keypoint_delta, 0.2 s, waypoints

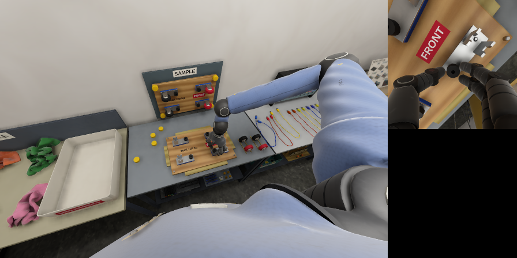R 140 787 430, 0 100 1, 75 0 -66, 29, tips 0 -26 176, 15 25 178, -15 25 178. Camera 857, 0 79 61, 100 0 0

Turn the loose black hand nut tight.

R500500499485501484514501517t500500500i500499500m500499500
